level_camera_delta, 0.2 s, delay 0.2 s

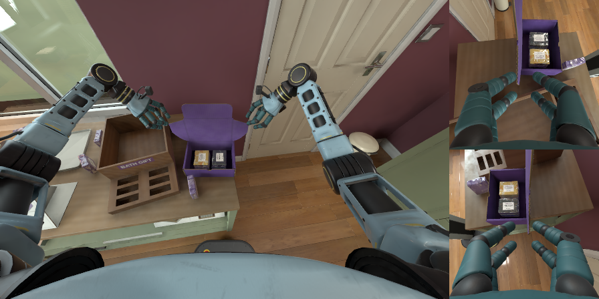R 114 430 448, -58 82 -1, 1 2 100, 26, tips 19 -21 131, 19 21 131, -19 21 131, -19 -21 131. L -249 430 444, 58 82 0, 1 -1 -100, 24, tips 19 21 131, 19 -20 131, -19 -20 131, -19 20 131. Base. Head 0 54. Camera 1477, 0 82 58, 100 0 0

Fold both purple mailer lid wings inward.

R496499509501501500501t500500500i500500500m500500500r500500500 L504499509501500501503t500501500i500498501m500498501r500502501 B500500500
